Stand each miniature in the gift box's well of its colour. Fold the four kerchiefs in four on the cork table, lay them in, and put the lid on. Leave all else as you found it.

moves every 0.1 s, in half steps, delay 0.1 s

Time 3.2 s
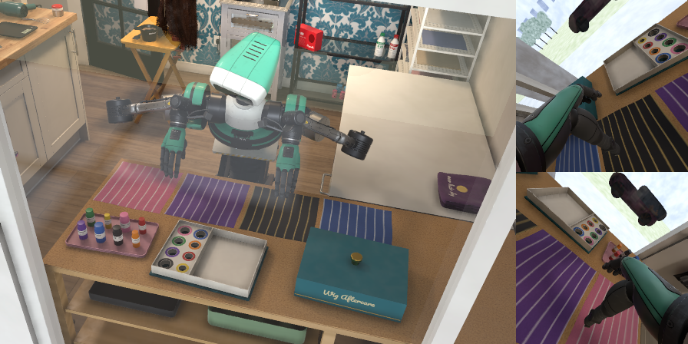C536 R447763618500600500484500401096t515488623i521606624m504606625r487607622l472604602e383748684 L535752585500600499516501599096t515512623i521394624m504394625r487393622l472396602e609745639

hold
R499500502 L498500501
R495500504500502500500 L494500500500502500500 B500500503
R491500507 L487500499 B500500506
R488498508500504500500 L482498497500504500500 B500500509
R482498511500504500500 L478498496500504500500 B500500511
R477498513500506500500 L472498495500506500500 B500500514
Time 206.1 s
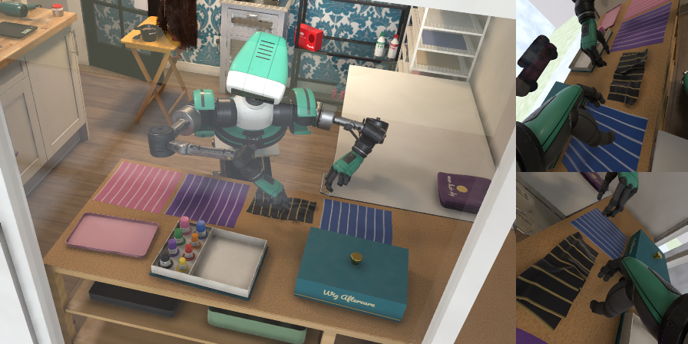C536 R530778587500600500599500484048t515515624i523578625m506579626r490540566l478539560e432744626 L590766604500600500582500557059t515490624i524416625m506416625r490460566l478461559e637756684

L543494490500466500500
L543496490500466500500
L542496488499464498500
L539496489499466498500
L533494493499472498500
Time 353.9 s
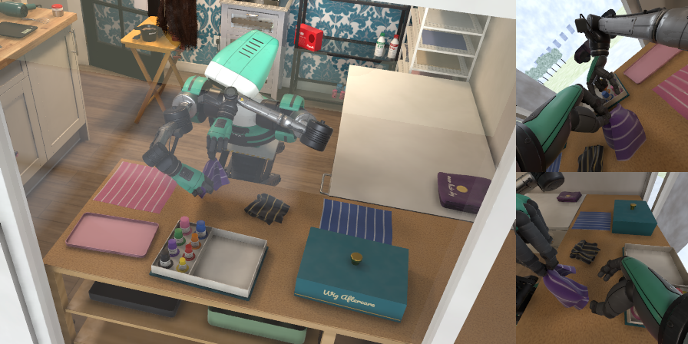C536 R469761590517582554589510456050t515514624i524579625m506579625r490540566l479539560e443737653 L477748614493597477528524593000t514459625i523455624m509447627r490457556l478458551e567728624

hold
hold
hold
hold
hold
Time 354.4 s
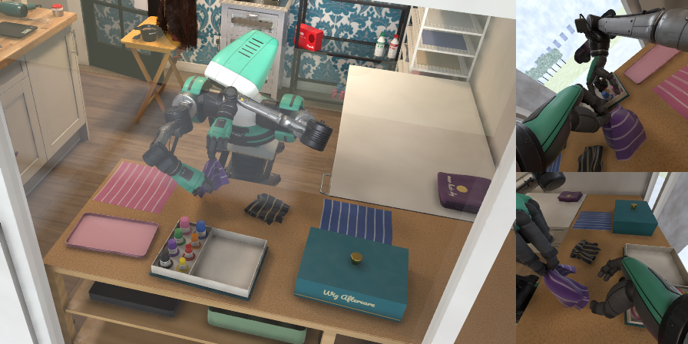C536 R469761590517582554589510457050t515514624i524579625m506579625r490540566l479539560e444737653 L476748614493597477528524593000t514459625i523455624m509447627r490457556l478458551e567728624

hold
hold
hold
hold
hold
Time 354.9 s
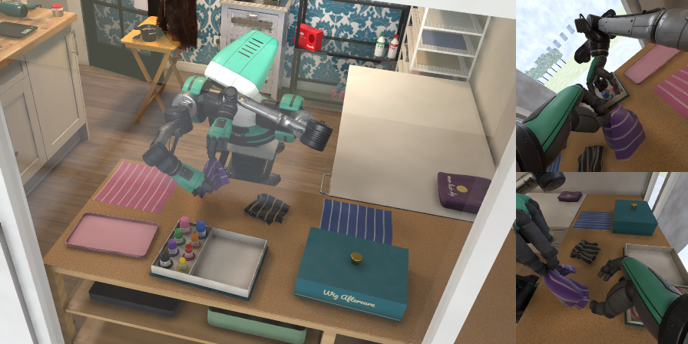C536 R469761590517582554589511457050t515514624i524579625m506579625r490540566l479539560e443737653 L476748614493597477528524593000t514459625i523455624m509447627r490457556l478458551e567728624

hold
R498500501499502502500t500496500i500504500m500504500e446514507
R498502509495506504500e388532515
R494506522490510503500e359540531
R492502531484514502500e372534540
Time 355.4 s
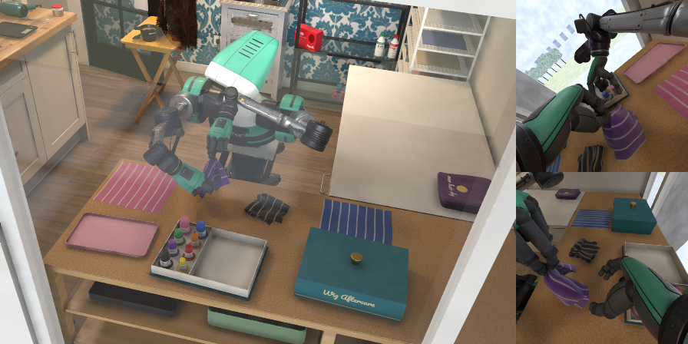C536 R469762591516584552588511454057t515511624i524583625m506583625r490540566l479539560e434740654 L476748614493597477528524593000t514459625i523455624m509447627r490457556l478458551e567728623

R495504535485514504500e401530540
R501508535487512504500e425528535
R506514529492508502500e448524529
R508516529496504501500e464520520
R509516526498500501500
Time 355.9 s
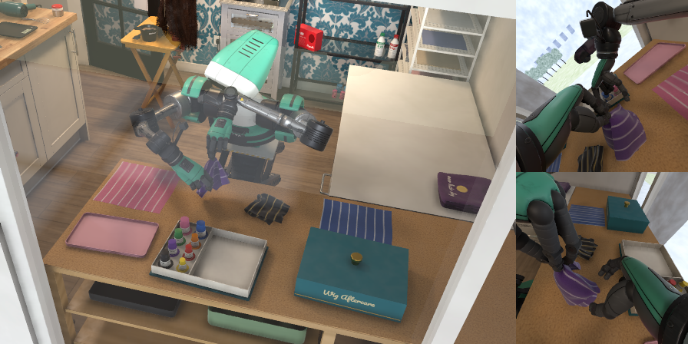C536 R468764598518589541583509445058t515510624i524583625m506583625r490540566l479539560e410747663 L476748614493597477528524593000t514459625i523455624m509447627r490457556l478458551e567728624

R512516528
R511516524
R510514522500500500500
R509512516
R506508513
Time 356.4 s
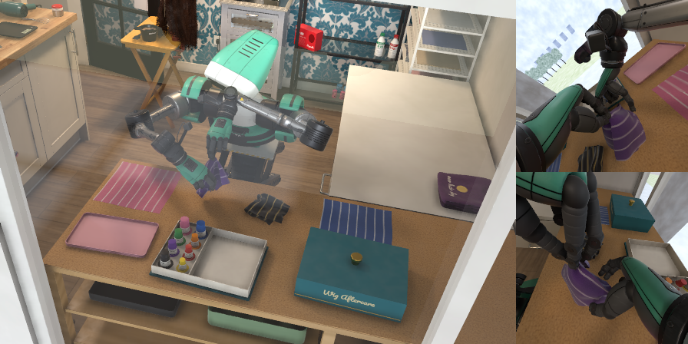C536 R471768604517590541583509445058t515510624i524583625m506583625r490540566l479539560e405751666 L476748614493597477528524593000t514459625i523455624m509447627r490457556l478458551e567728624

R504504507
hold
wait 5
Rt500502500
Rt500506500i500495500m500495500
hold
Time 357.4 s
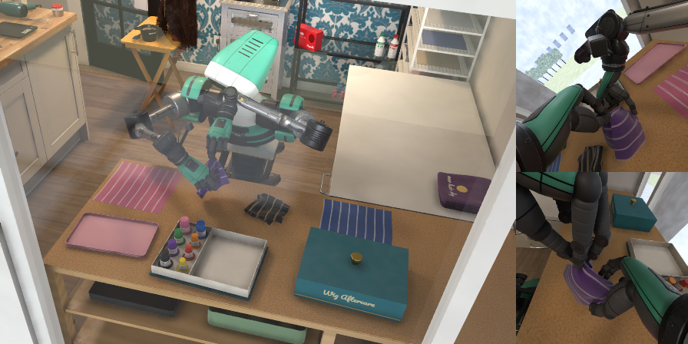C536 R471769605517590541583509445057t515511624i524583625m506583625r490540566l479539560e404752667 L476748614493597477528524593000t514459625i523455624m509447627r490457556l478458551e567728624

Rt500505500i500495500m500495500
Rt500504500i500495500m500495500
Rt500504500i500495500m500495500
Ri500495500m500496500
Rt500504500i500495500m500496500
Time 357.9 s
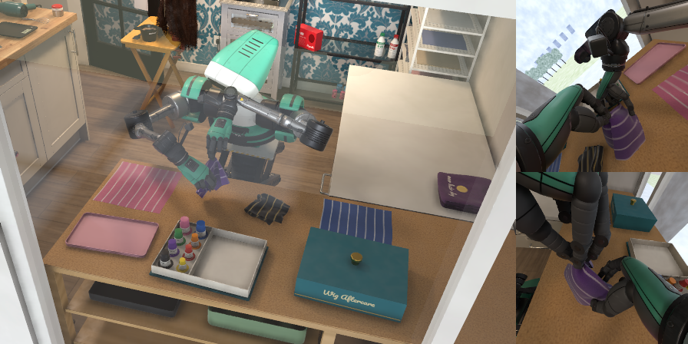C536 R471769605517590541583509445042t515518624i524575625m506575625r490540566l479539560e404752667 L476748614493597477528524593000t514459625i523455624m509447627r490457556l478458551e567728624

Ri500495500m500496500
Rt500504500i500495500m500496500
Rt500504500i500495500m500496500
Rt500504500i500495500m500496500
Rt499504500i500494500m500496500
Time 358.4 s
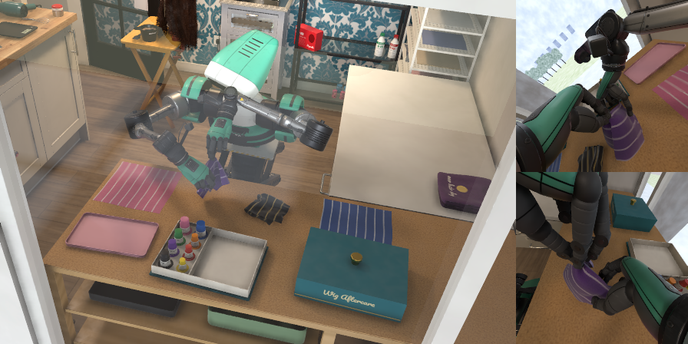C536 R471769605517590541583509445030t516523624i524567626m506569625r490540566l479539560e404752667 L476748614493597477528524593000t514459625i523455624m509447627r490457556l478458551e567728624

Rt499504500i500494500m500496500
Rt500504500i500494500m500496500
Rt500504500i500494500m500496500
Rt500504500i500494500m500496500
Rt500505500i500494500m500495500
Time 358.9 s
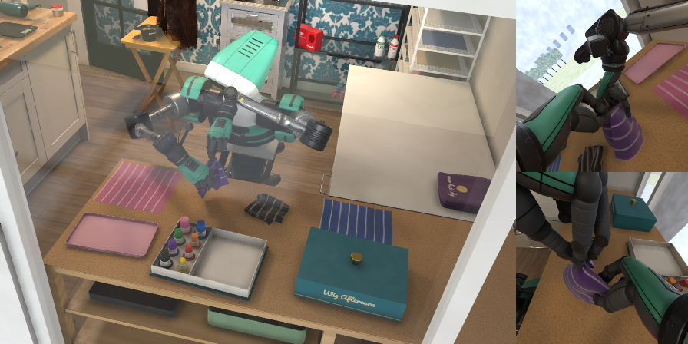C536 R471769605517590541583509445016t515529624i524558626m506562625r490540566l479539560e404752667 L476748614493597477528524593000t514459625i523455624m509447627r490457556l478458551e567728624

Rt500505500i500494499m500495500
Rt500505500i500494499m500495500
Rt500505500i500494499m500495500
Rt500505500m500495500
Rt500506500m500495500
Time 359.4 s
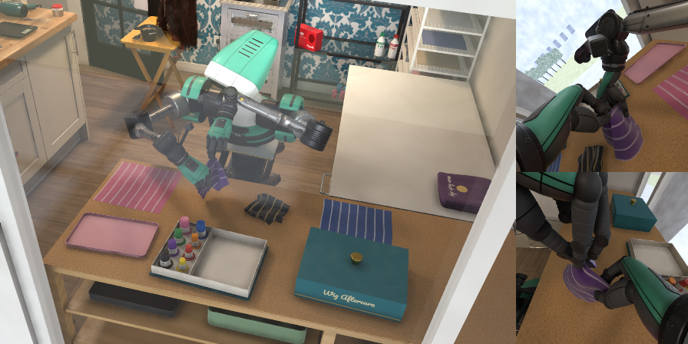C536 R471769605517590541583509445002t515536625i524550625m506555625r490540566l479539560e404752667 L476748614493597477528524593000t514459625i524455624m509447627r490457556l478458551e567728624

Rt500508499m500494500
Rt500504499m500494499
Rt500510497i498495498m499496498
Rt501519494i497492497m499493496r500501498l500500498
Rt502526491i496489496m499490494r500500497
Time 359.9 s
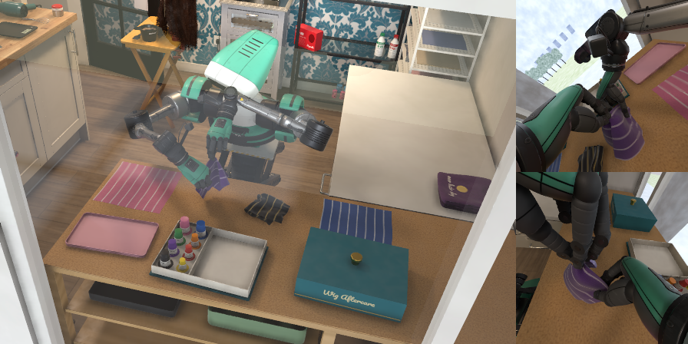C536 R471769605517590541583509445000t515535626i525549625m507551627r490540566l479539560e404752667 L476748614493597477528524593000t514459625i523455624m509447627r490457556l478458551e567728624

Rt502527490i495488495r500500497l501500497
R498498501m498489494r500500497
Rr500500497l501501498
Rr500500497l500500498
Rr500500497l500500498
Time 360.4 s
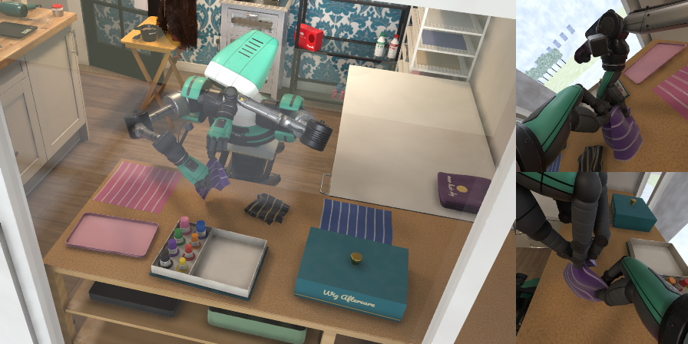C536 R471769605517590541583509445000t514536626i523550626m505552626r490540562l479540556e404752667 L476748614493597477528524593000t514459625i524455624m509447627r490457556l478458551e567728624

Rl500500498
Rr500501497l500501498
R498498501l500501498
Rl500501498
Rr500501499
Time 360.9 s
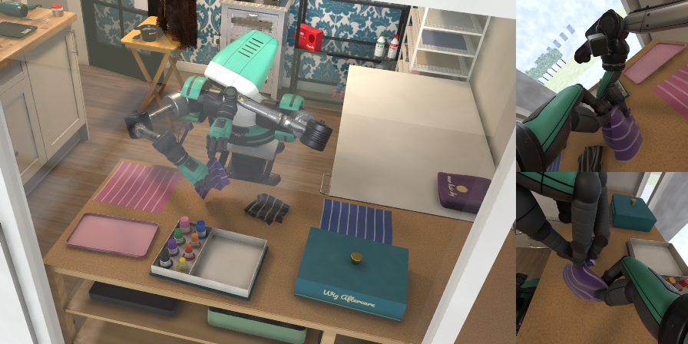C536 R471769605517590541583509445000t514536626i523550626m505552626r490541558l479541553e404752667 L476748614493597477528524593000t514459625i524455624m509447627r490457556l478458551e567728624

R500500500l500501499
Rr499501499
Rr499501499
hold
Rr500501499
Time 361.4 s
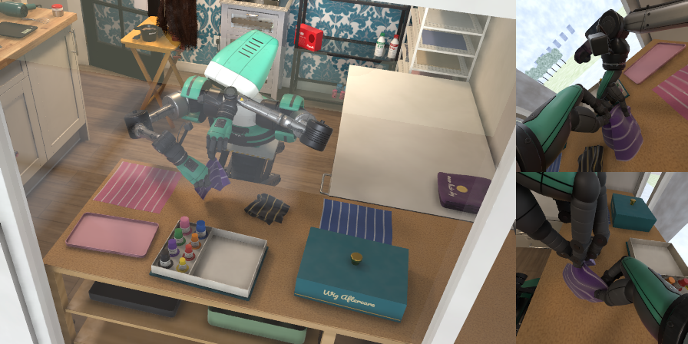C536 R471769605517590541583509445000t514536626i523550626m505552626r490542556l478542551e404752667 L476748614493597477528524593000t514459625i524455624m509447627r490457556l478458551e567728624

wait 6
R501498496496496501500t503528489i497486494m500488493 L504502501t503476490i497508497m496514493
R504496491494492502500i497485494 L506508500502498499500t503475489i496508496
R506494484490488503500t503529488 L513512501504496501500m497515492
R507494479488486501500i493487495m502487493 L515516500506494500500
R509492479486484502500t503530488 L517518502508496500500i499508496
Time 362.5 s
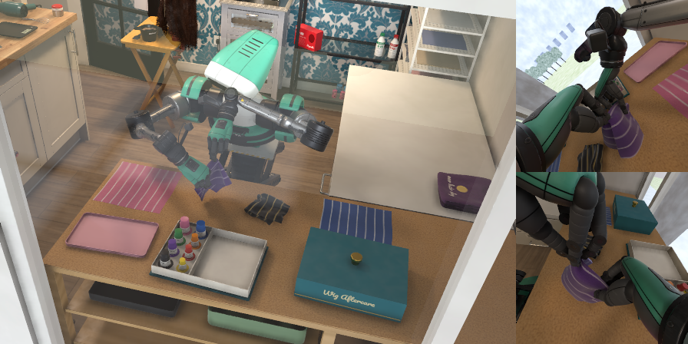C536 R471769603515591538586507449000t515536626i527548625m503552626r490543556l478542551e406751666 L477749615493597478527523594000t512459625i521456623m505448626r490457556l478458551e568728623

R509492479486484502500 L515518500510498497500
R511490478484488502500 L515516500510500497500
R513490480482490503500i496486494 L515518500509500495500i496506497
R516486481480490503500 L517518502509500495500
R516486483481490505500 L517518502508500498500
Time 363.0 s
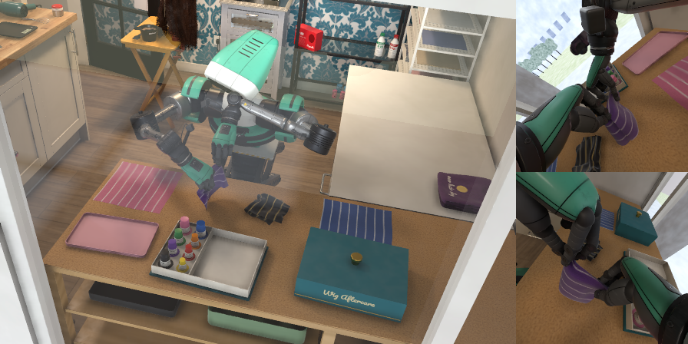C536 R473767597509596527591503459000t514536626i525550626m504552626r490543556l478542551e411749662 L481754615495599485526515595000t513458624i523457623m506447627r490457556l478458551e571731623

R517486485483492505500 L515516502508500498500i498509496
R516488489487494504500 L513514501506500498500
R512490492490494501500 L508510500
R507492496492496500500i493488495e502488499 L506506500504500499500
R503494497 L504504501
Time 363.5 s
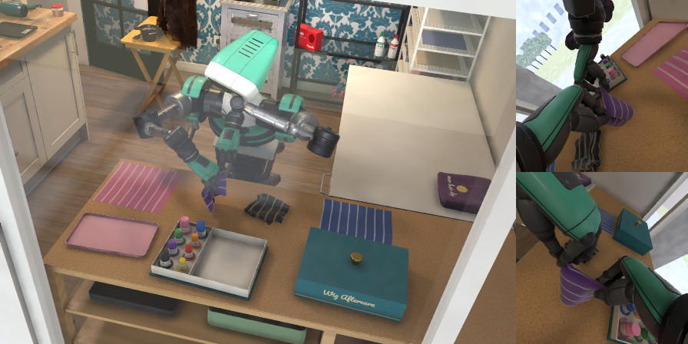C536 R477764594505599515594501465000t515536626i527549625m504551626r490543556l478542551e414747661 L485758615497600491526510596000t512458624i521456623m505447627r490457556l478458551e574734623

R500496500498500501500
R500500500
hold
hold
hold
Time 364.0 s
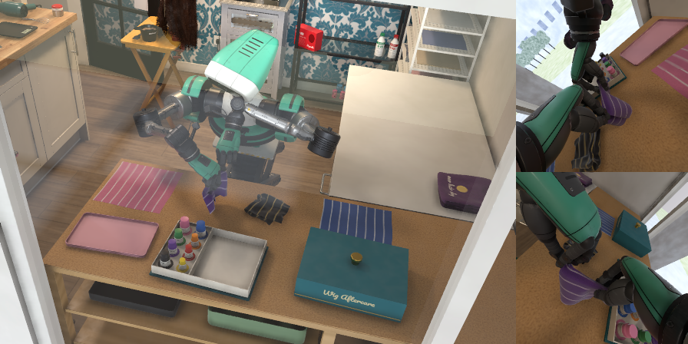C536 R478764593504599513594500466000t515536626i527549625m504551626r490543556l478542551e414746661 L485758615497600492526508596000t512458624i521456623m505447627r490457556l478458551e575734623

hold
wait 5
R494506502499500496500 L495506504498500494500
R488514503496500493500 L487514506497500490500
R479524506492500488500 L477524508496500485500e462476498
R474530509489500484500 L472530510495500483500e457464502
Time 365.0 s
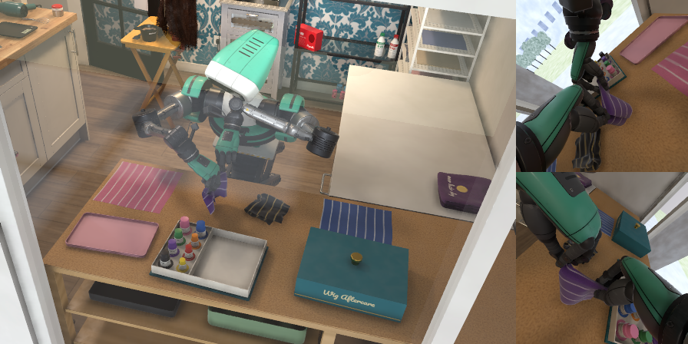C536 R477765593506599511594498466000t515536626i527549625m504551626r490543556l478542551e412747662 L484760615500600491526508596000t512458624i521456623m505447627r490457556l478458551e572734623

R472532510489502482500 L470532512495500481500e452458505
R470530510491502484500 L468532513495500483500e446462507
R467526509494500485500 L466530512494500485500e447472504
R466528512496500487500 L466532512496500487500e444474507
R465522510497500488500 L465528510496500487500e445470511
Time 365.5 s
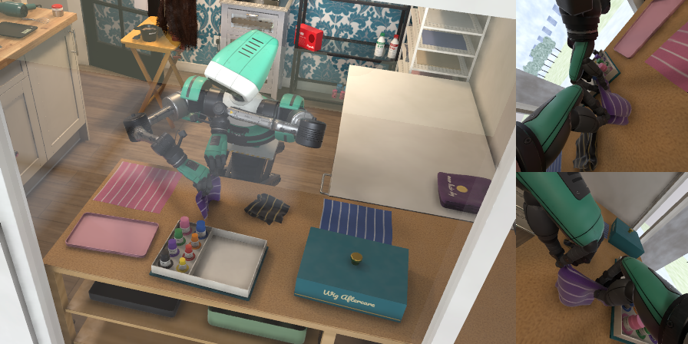C536 R471772595519598503593483466000t515536626i527549625m504551626r490543556l478542551e402757669 L477768617514598487527509596000t512458624i521456623m505447627r490457556l478458551e560726624

R463518510497500488500 L464524512497500488500
R464522512497500488500 L464526514497500488500
R463524510497500488500 L464528512497500490500
R463524510 L465528510
R465522510 L466528512497500497500
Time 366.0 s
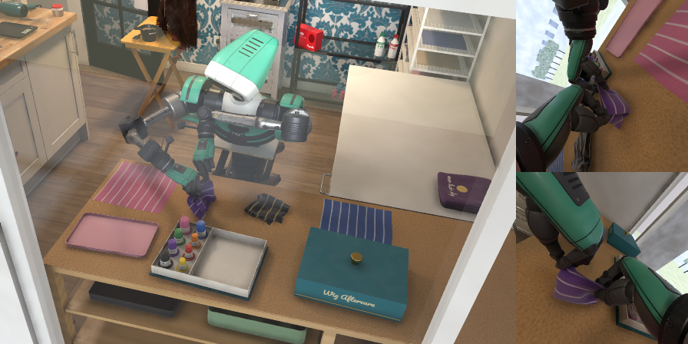C536 R463778597529596500590473467000t515536626i527549625m504551626r490543556l478542551e396764677 L469774619525596485528508596000t512458624i521456623m505447627r490457556l478458551e546722625

R468520511 L468526513
R468520511 L468528513
R465522510 L468530511e462510506
R467524507 L466530512e462510506
R467524509503500503500 L468528511501502504500e471510506
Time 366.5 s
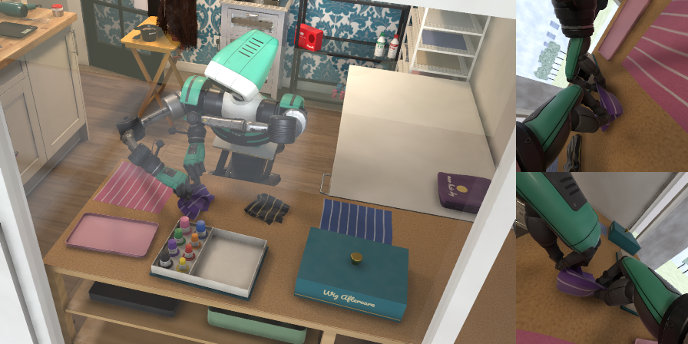C536 R454783600530595500590472467000t515536626i527549625m504551626r490543556l478542551e392767682 L461781622526595484528509596000t512458624i521456623m505447627r490457556l478458551e536725626

R467520509504500505500 L470528510502502508500
R471518508502500508500 L472526510503500510500
R475516507502500508500 L476522511502500508500
R481512505502500508500e493492506 L481516507502500506500
R487508504e497492503 L487512506501500504500
